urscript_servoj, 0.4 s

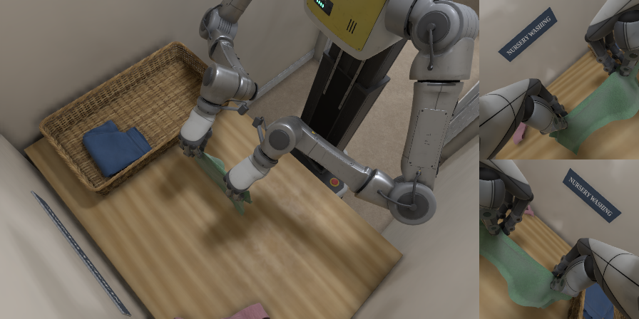R joints 28 17 -52 111 3 -85 49, 564 -4 158, 4 0 -100, 96 27 4, 2, tips 16 37 135, 25 55 136, 7 56 137, -11 51 131. L joints 27 42 -58 124 7 -85 72, 542 154 159, 3 0 -100, -100 0 -3, 1, tips 16 -39 136, 26 -56 136, 7 -57 138, -11 -51 132. Torso joints 873. Base. Camera 809 440 1089, -31 -34 -89, -80 60 6
servoj([0.4818, 0.2976, -0.9148, 1.9410, 0.0583, -1.4859, 0.8609]) # right
rq_move(250) # right
set_thumb([0.016, 0.037, 0.135]) # right
set_index([0.025, 0.055, 0.136]) # right
set_middle([0.007, 0.056, 0.137]) # right
set_ring([-0.011, 0.051, 0.131]) # right
servoj([0.4698, 0.7276, -1.0106, 2.1670, 0.1292, -1.4784, 1.2575]) # left
rq_move(252) # left
set_thumb([0.016, -0.039, 0.136]) # left
set_index([0.026, -0.056, 0.136]) # left
set_middle([0.007, -0.057, 0.138]) # left
set_ring([-0.011, -0.051, 0.132]) # left
set_torso([0.873])
set_base([0.000, 0.000, 0.0000])

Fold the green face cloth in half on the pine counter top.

servoj([0.4808, 0.2978, -0.9151, 1.9420, 0.0596, -1.4878, 0.8605]) # right
rq_move(255) # right
set_thumb([0.019, 0.060, 0.127]) # right
set_index([0.022, 0.044, 0.132]) # right
set_middle([0.006, 0.048, 0.133]) # right
servoj([0.4696, 0.7279, -1.0106, 2.1675, 0.1314, -1.4788, 1.2566]) # left
rq_move(255) # left
set_thumb([0.019, -0.064, 0.127]) # left
set_index([0.023, -0.045, 0.132]) # left
set_middle([0.006, -0.046, 0.133]) # left
set_base([0.000, 0.000, -0.0002])
